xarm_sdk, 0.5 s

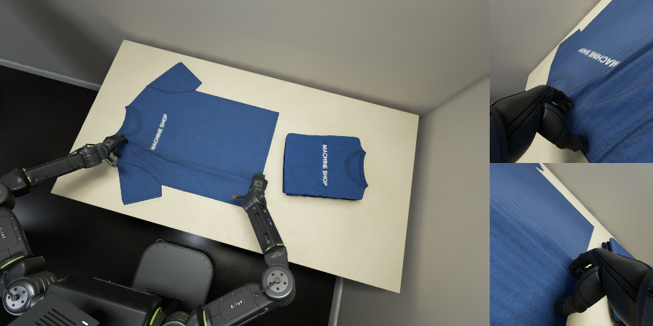R 589 -315 13, 0 0 -100, 100 -1 0, 56, tips 13 5 104, 17 74 105, 3 74 105, -10 72 102, -23 71 93. L 592 290 13, 1 0 -100, -100 0 -1, 53, tips 12 -8 104, 17 -73 105, 3 -74 105, -10 -70 103, -23 -72 92. Base. Camera 362 -300 1156, 26 4 -96, 26 -96 3
right.set_servo_cartesian([588.8, -315.2, 13.0, 179.9, 0.1, 89.7])
right.set_gripper_position(592)
right.move_thumb(12.5, 5.3, 104.4)
right.move_index(17.4, 74.0, 105.2)
right.move_middle(3.2, 74.0, 104.6)
right.move_ring(-10.4, 71.7, 102.3)
right.move_little(-22.5, 71.4, 92.7)
left.set_servo_cartesian([592.2, 290.4, 13.1, -179.6, 0.0, -90.0])
left.set_gripper_position(560)
left.move_thumb(12.3, -7.5, 104.5)
left.move_index(17.4, -72.9, 105.4)
left.move_middle(3.2, -73.7, 104.8)
left.move_ring(-10.3, -70.4, 102.6)
left.move_little(-22.8, -71.8, 91.5)
base.move(0.0, 0.0, 0.0)

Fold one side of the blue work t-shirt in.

right.set_servo_cartesian([588.7, -315.2, 9.7, 180.3, 0.1, 89.7])
right.set_gripper_position(0)
right.move_thumb(15.5, 44.1, 96.3)
right.move_index(16.8, 44.8, 100.3)
right.move_middle(3.3, 49.8, 101.6)
right.move_ring(-10.4, 55.3, 102.4)
right.move_little(-23.4, 55.4, 91.7)
left.set_servo_cartesian([592.4, 291.1, 9.5, -179.9, 0.0, -90.0])
left.set_gripper_position(0)
left.move_thumb(15.1, -42.5, 97.3)
left.move_index(16.8, -46.5, 101.2)
left.move_middle(3.3, -53.0, 102.9)
left.move_ring(-10.3, -54.8, 102.5)
left.move_little(-22.8, -57.8, 91.4)
base.move(0.1, -0.2, 0.0)
